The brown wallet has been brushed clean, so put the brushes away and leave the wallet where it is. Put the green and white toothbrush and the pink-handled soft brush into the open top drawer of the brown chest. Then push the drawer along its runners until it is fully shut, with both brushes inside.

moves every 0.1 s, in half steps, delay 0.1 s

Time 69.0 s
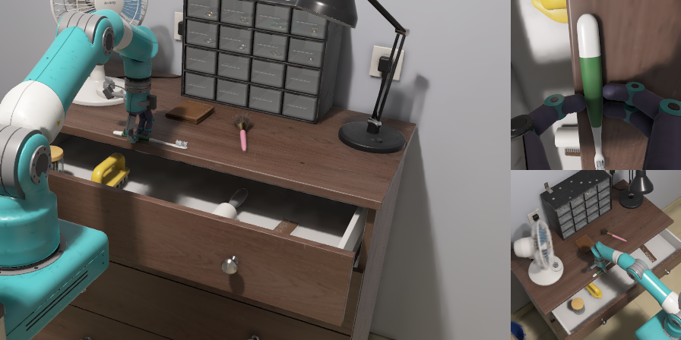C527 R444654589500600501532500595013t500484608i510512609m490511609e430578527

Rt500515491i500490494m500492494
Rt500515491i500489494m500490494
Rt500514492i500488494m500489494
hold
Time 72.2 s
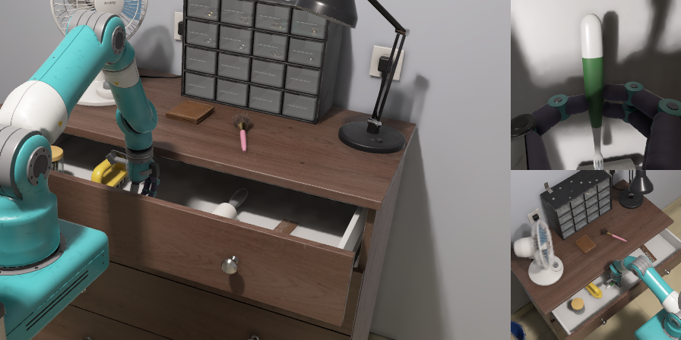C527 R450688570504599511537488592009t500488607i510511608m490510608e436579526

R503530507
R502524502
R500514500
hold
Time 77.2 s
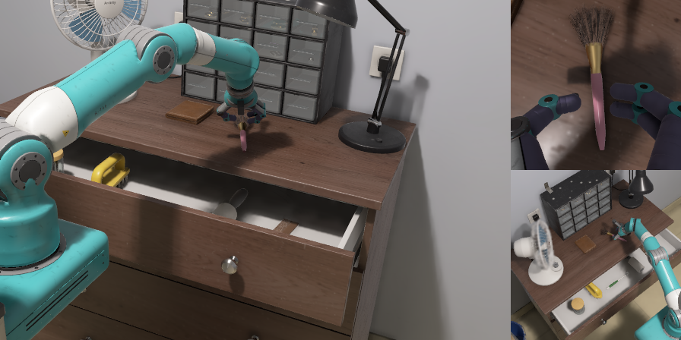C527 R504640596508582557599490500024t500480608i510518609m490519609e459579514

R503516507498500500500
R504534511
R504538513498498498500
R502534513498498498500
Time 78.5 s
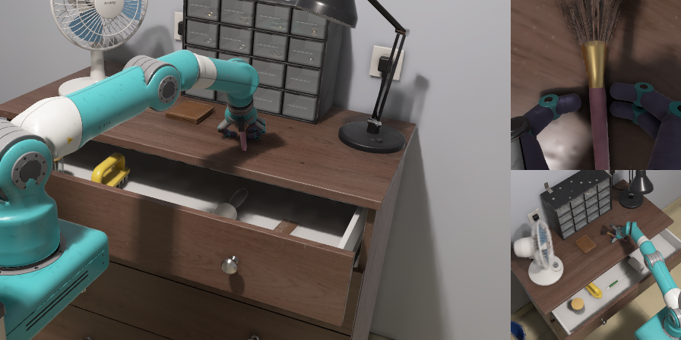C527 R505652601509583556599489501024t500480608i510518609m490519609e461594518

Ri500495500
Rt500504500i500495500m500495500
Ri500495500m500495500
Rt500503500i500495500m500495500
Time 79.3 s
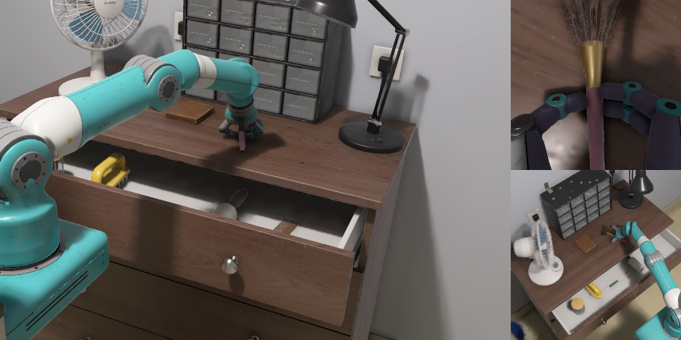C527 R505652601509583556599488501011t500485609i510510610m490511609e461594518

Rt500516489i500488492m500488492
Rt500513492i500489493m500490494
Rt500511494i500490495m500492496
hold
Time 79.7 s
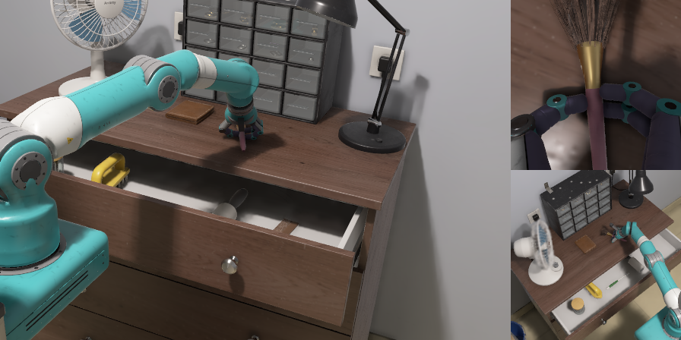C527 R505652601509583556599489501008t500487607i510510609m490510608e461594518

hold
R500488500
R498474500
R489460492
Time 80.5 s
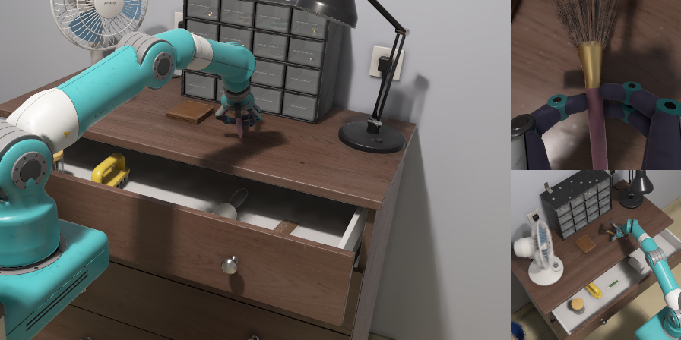C527 R502641598509583556599488501008t500487608i510510609m490510609e458579515

hold
R500500500
hold
R496500497498498500500
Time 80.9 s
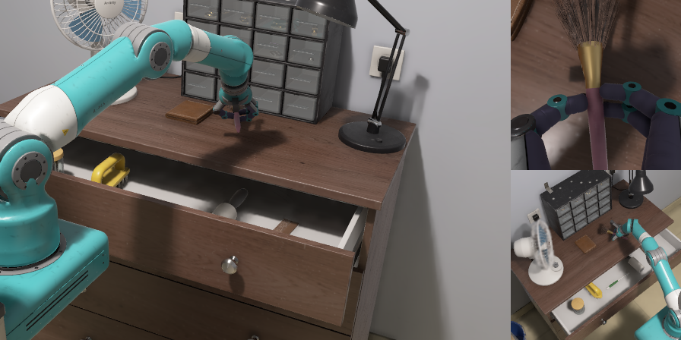C527 R501639597509583556599488501008t500487608i510510609m490510609e457578515

R481500482496490501500
R463498467494482501500
R450494450490474500500
R439496442487468502500t500512493i500488492m500490494
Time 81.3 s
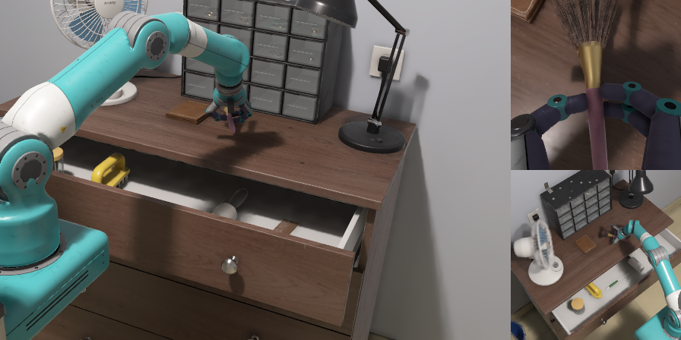C527 R494639591502585552598489514008t500487608i510510609m490510609e455570511

R434496439489466502500t500513492i500487491m500489493
R434496437491466502500t500514491i500486490m500488492
R434496437491464504500
R434498437491464504500m500488493
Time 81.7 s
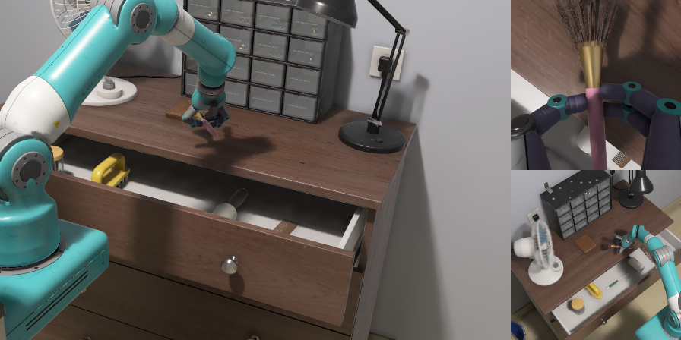C527 R479638577488588545591492540008t500487608i510510609m490509608e450558505

R434498439493464505500
R434500439495464507500
R439508444497464508500
R446518451497464508500
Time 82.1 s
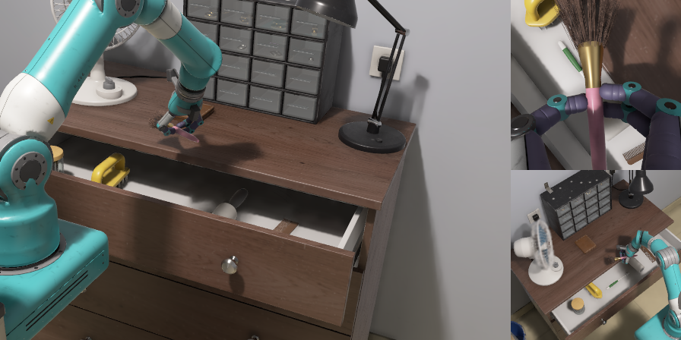C527 R465639564474589537578496562008t500487608i510510609m490509608e446552499

R452530463499464508500
R458542472500466510500
R467558480500466510500t500513492i500487491m500490494
R474570489502466509500t500510495i500489493m500492496
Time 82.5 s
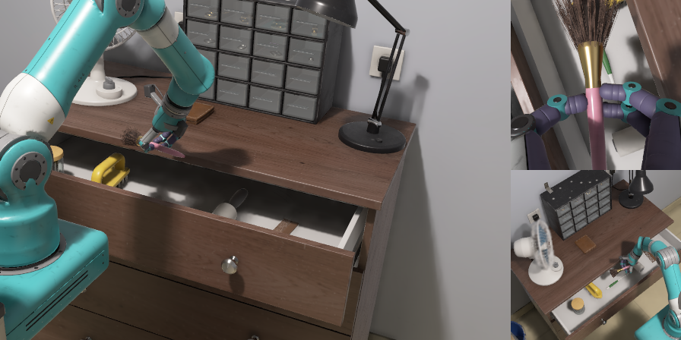C527 R455648557460587529559501581008t500487608i510510609m490509608e448555502

R480584496504470509500
R488594500504476509500
R494600501501486504500t500511494m500491495
R498600500t500512493i500488492m500490494
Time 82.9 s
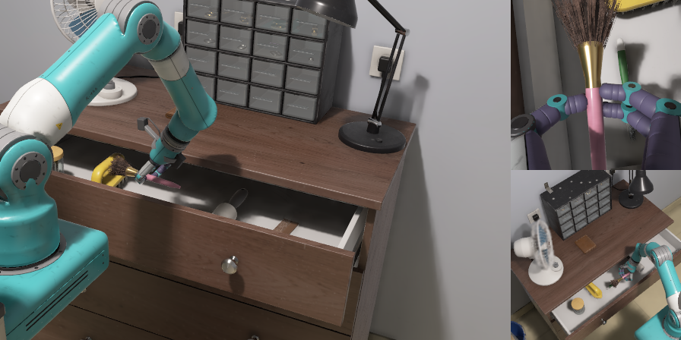C527 R452668556450584522543502590008t500487608i510510609m490509609e455569511

R500594500t500514492i500486491m500489493
R502584500t500514491i500486490m500488493
R500564500
R500544498
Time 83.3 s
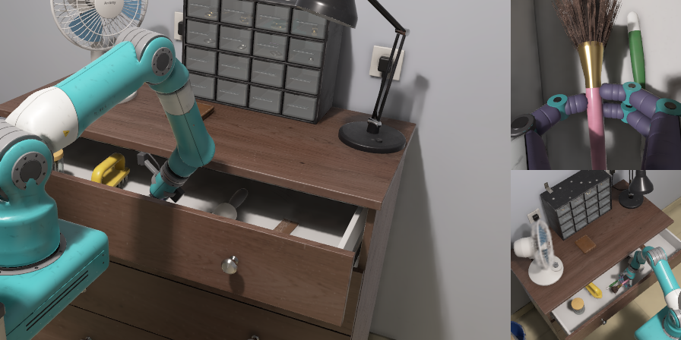C527 R452685556450584522543502590008t500487608i510510609m490509609e458580515

R500532500t500513493i500487491m500490494
R500524500t500510495i500489493m500492496
R500514500
hold
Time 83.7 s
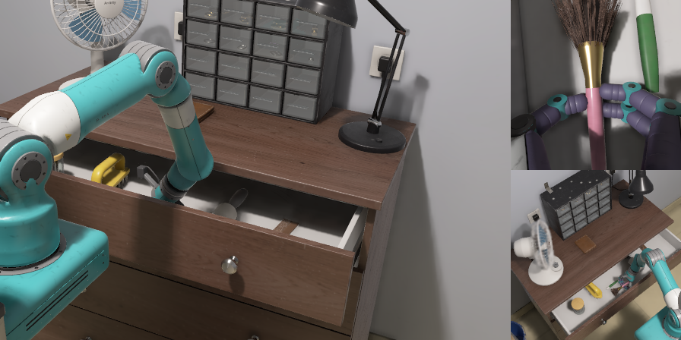C527 R452692556450584522544502590008t500487608i510510609m490509609e460587517

Rt500511494i500489492m500491494
Rt500512493i500487492m500490494
Rt500510494i500490493m500492495
Rt500503498i500496498m500497498
Rt500499500i500501500m500501500
Rt500498500i500502500m500502500
Rt500497500i500504500m500503500
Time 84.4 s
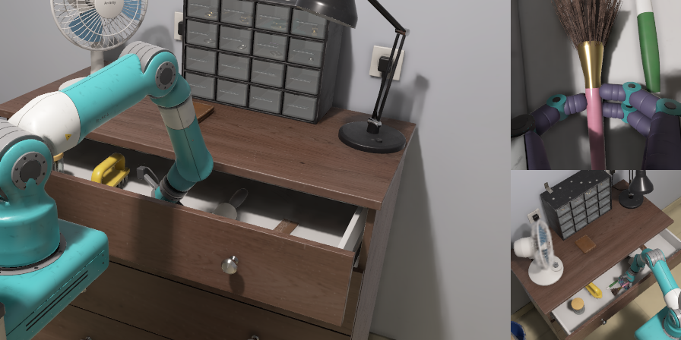C527 R452692556451584522544502590010t500486608i510510609m490510609e460587517

Rt500496500i500505500m500505500
Rt500492500i500509500m500510500
Rt500495500m500511500
Rt500497500i500505500m500510500
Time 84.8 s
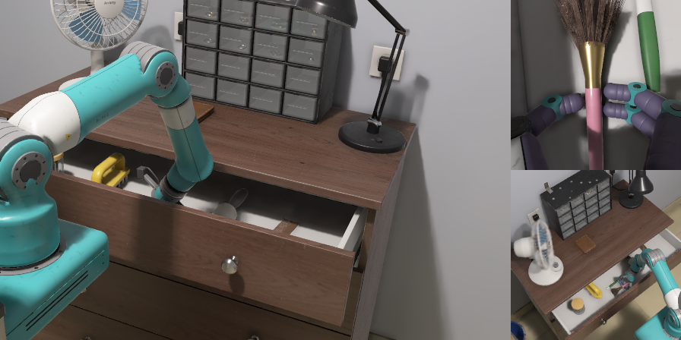C527 R452692556451584522544502590022t500480608i510516609m490516608e460587517

Rm500508501
Rt500501500
hold
Rm500502501
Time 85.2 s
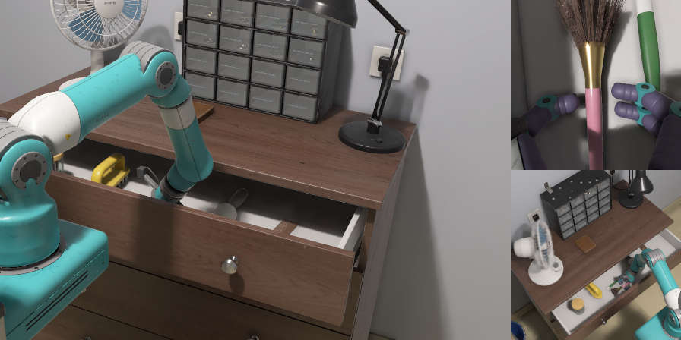C527 R452692556451584522544502590028t500479608i510519609m490523608e460587517

Rm500501501
Rm500500502
R500496500m500499502
R500472500m500498502
R500442500m500497500
R500414500
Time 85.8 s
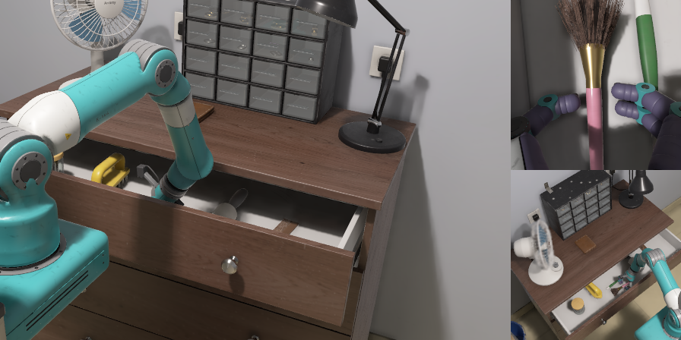C527 R452687556451584522544501590027t500480608i510519609m490522610e458582515

R500398500500498500500m500498499
R502392500499498496500
R504390499497498493500
R504394487496498491500
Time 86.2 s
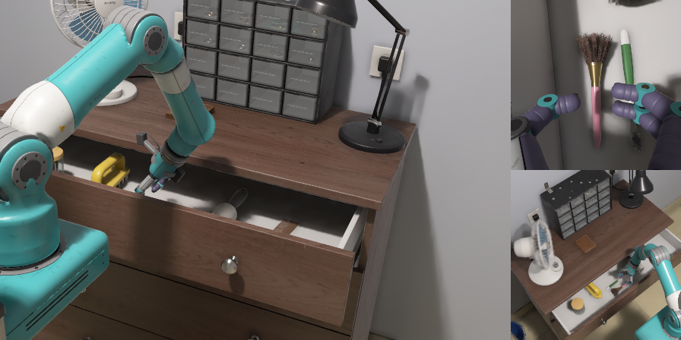C527 R452668556452585522543501590026t500480608i510519609m490520609e454568511

R502406466494498491500
R496436434496498491500
R493466407496496491500
R491486393494496491500
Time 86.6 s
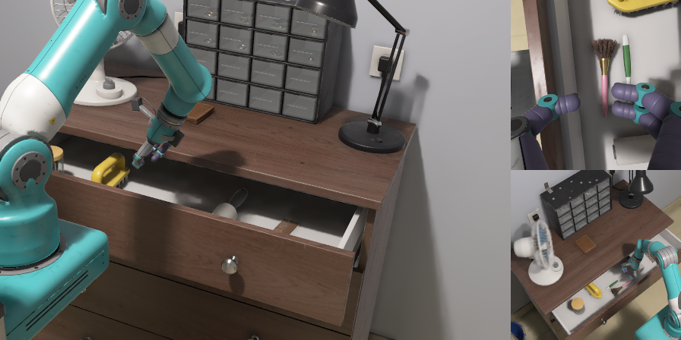C527 R453647545459589519542500591026t500480608i510519609m490520609e445549496

R490500390494498491500
R489512392496498489500
R490524399494496489500
R492554421494496489500
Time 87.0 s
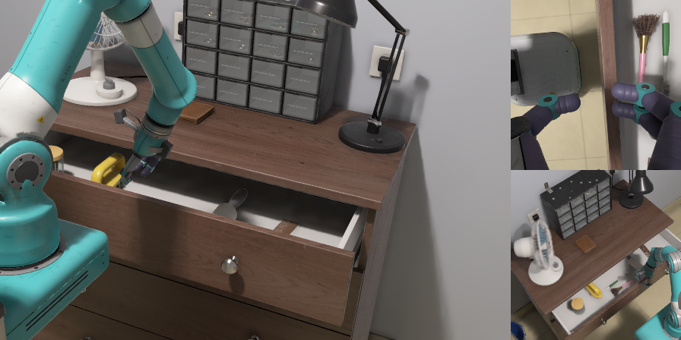C527 R451648522466593516541499591026t500480608i510519609m490520609e441542485

R495584448494496489500
R496596475494498491500
R499592492496498491500
R498580498495498493500
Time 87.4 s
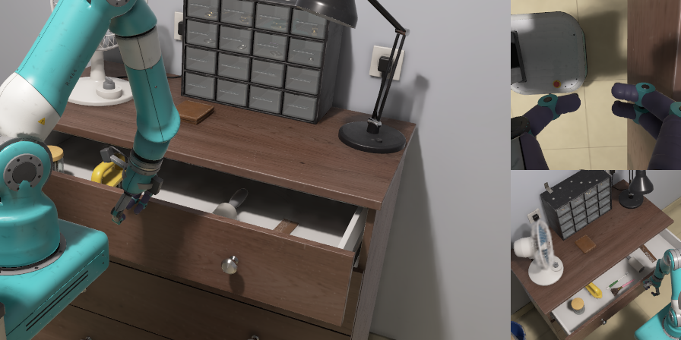C527 R450663512472595512539499592026t500480608i510519609m490520609e448547490

R500566500497500493500
R500552500499500494500
R500538500499498496500
R500522500
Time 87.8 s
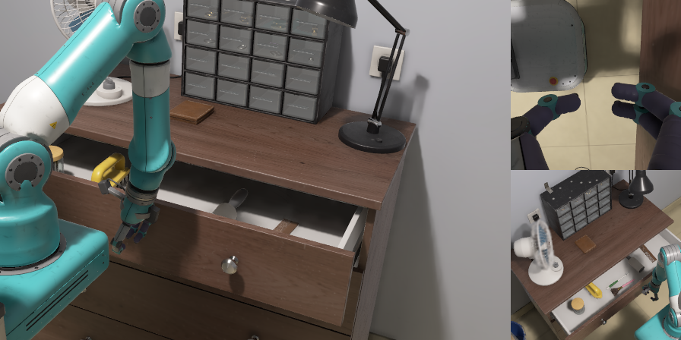C527 R449679512477597509538500593026t500480608i510519609m490520609e457560501

hold
hold
hold
R508498522502500498500
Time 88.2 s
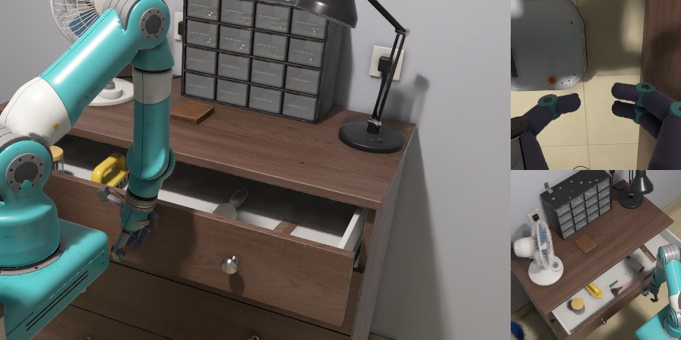C527 R450681512477597509537500593026t500480608i510519609m490520609e457561501

R517498542507500495500
R522500555511500496500
R528500568513500494500
R531502575511500494500i500507501m500507501
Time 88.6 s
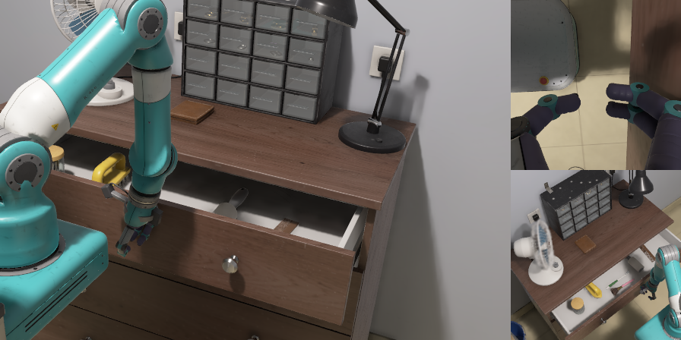C527 R453681519480597515537493593019t500480608i510513608m490513608e456562503

R529500572511500496500i500509501m500510501
R530498571511500496500i500510501m500511501
R529498572511500496500i500511501m500513501
R529498572511500496500i500512501m500514501
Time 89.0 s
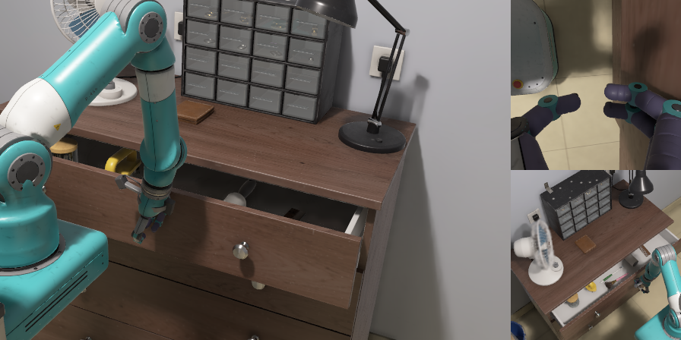C527 R458681532483596523537485592020t500480608i510514608m490513608e456564506

R530498571511500494500i500512501m500514501
R530498571511500494500m500513501
R530498571511498496500i500509500m500513500
R529498572511500496500i500508500
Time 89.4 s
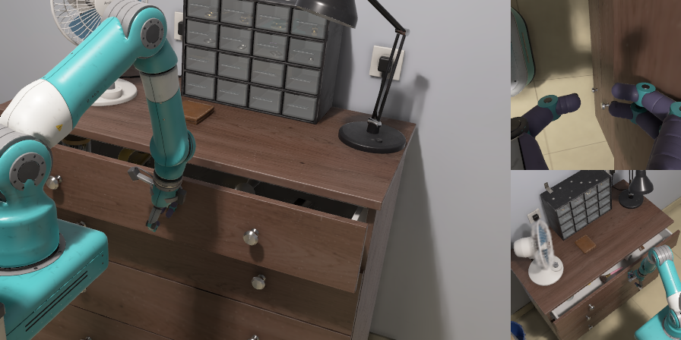C527 R463681546487594532537475590025t500480608i510520609m490518609e455567509

R528498568509500496500m500512500
R524496557507498497500i500505500
R518498546504498499500i500503500
R514498537500500498500i500501500
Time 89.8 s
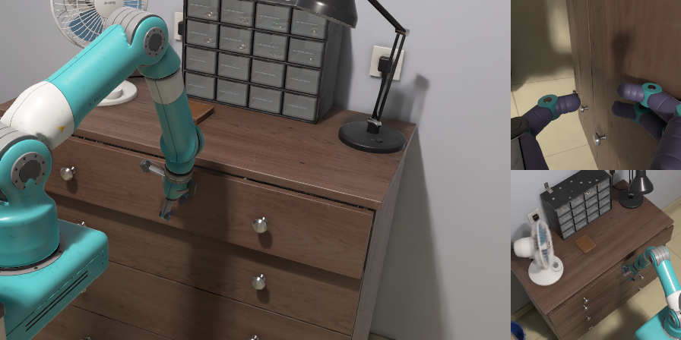C527 R469681559490591539536466587029t500480608i510524609m490520609e456572512

R512498533
R513496531i500499500
R511498526i500498500
R509498518i500498500
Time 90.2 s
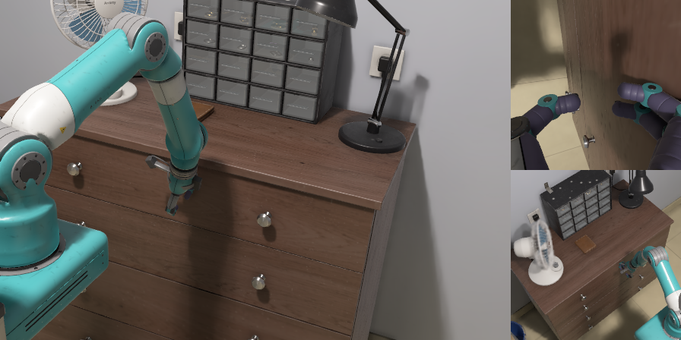C527 R471681565491591541536465586029t500480608i510524609m490520609e456574514

R507498518i500498500
hold
Ri500499500
R502500513t500495500i500504500m500519500
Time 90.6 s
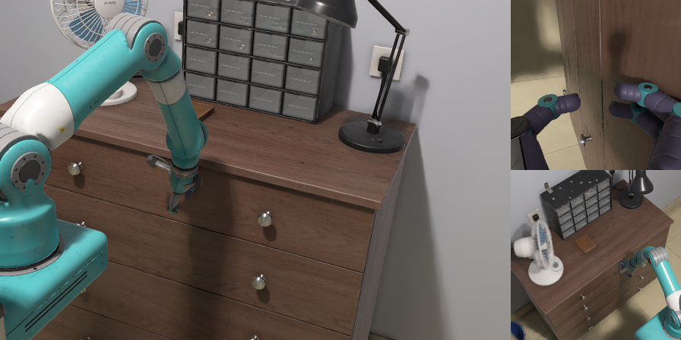C527 R472681565492591541534464587025t500480608i510521609m490517609e455574514

R495498495493500507500t500487502i500514502m500530500
R485492473488500508500t500484507i500526512m500545506
R474482442484498509500t500477513i500527513m500551504
R467472423482498509500t500475512i500526510m500549496
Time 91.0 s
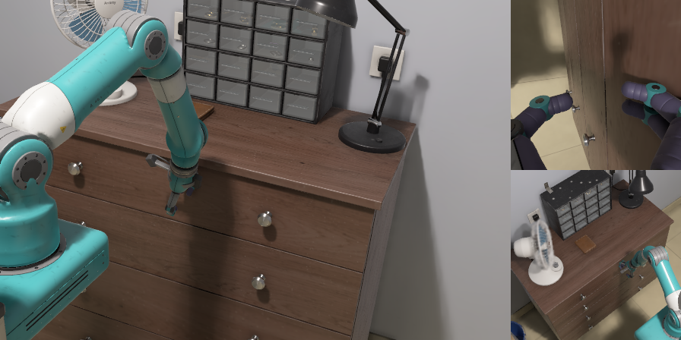C527 R470680563491592539536466587050t500470611i510532613m490536612e455572513

R469458425482498507500t500476508i500520504m500520501
R473444436482500507500m500496506
R479434449482500507500t500489500m500484510
R482428456484500507500m500486508
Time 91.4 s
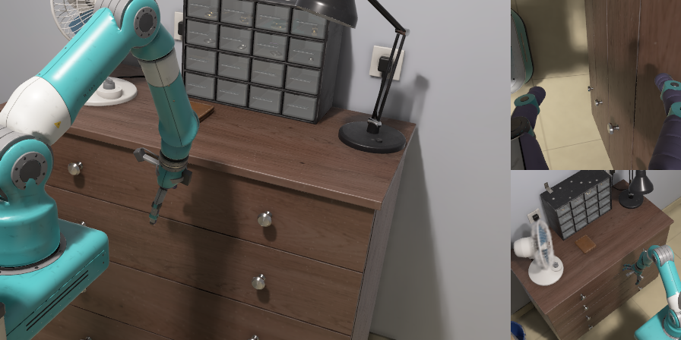C527 R464671548486595529537478590106t500442623i510562623m490577615e452560506

R483426458485500505500
R484430463485500505500
R489446472489500506500
R493464480493500505500
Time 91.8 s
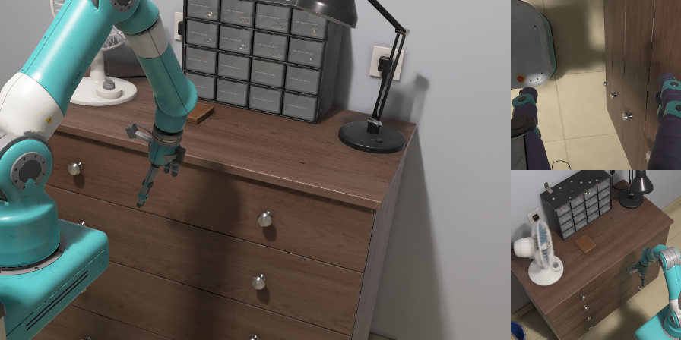C527 R460654538482597518538490592106t500436622i510563623m490563623e444548495

R496482489
hold
R500498500498500500500
hold
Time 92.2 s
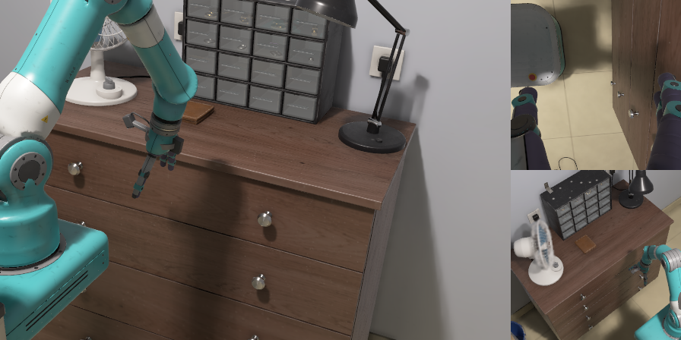C527 R459651536480597516538492592106t500436622i510563623m490563623e443546493

hold
hold
hold
hold
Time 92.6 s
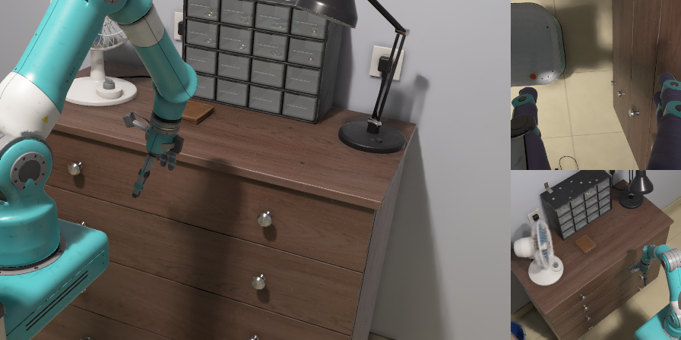C527 R459651536481597515538493592106t500436622i510563623m490563623e443546493

hold
hold
hold
hold
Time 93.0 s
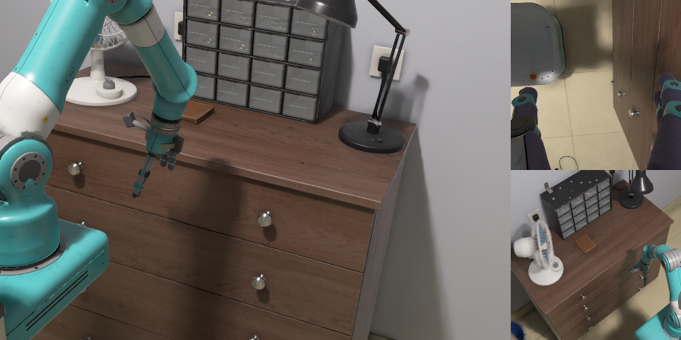C527 R459651536481597515538493592106t500436622i510563623m490563623e443546493

hold
